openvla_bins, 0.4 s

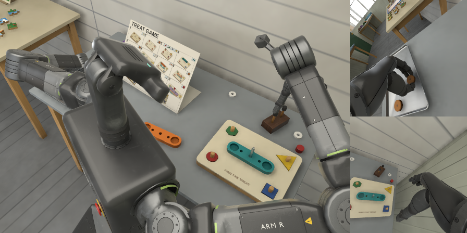R 315 -42 765, -1 65 76, 85 -39 35, 96, tips 15 -12 123, 21 106 124, 4 106 125, -13 107 122, -28 104 102. L -489 -155 1426, -1 65 76, 86 40 -33, 22, tips 15 -27 124, 24 -63 126, 6 -64 126, -10 -41 61, -22 -40 55. Base. Camera 1010, 1 -65 -76

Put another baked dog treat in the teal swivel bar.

128 128 128 128 128 128 255 128 128 128 128 128 128 128 128 128 128 128 128 128 128 128 172 124 98 128 146 149 18 128 128 128 128 128 128 128 128 128 128 128 128 128 128 128 128 128 128
